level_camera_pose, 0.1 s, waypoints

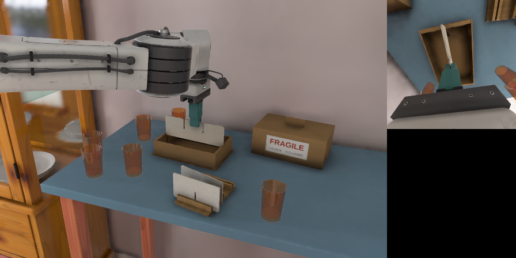R 7 358 887, 0 100 1, -45 0 -89, 2. Base. Camera 461, 0 39 92, 100 0 0
R502589472500600501455500411002 B500500500

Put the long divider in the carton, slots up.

R502594472500600500455500411000
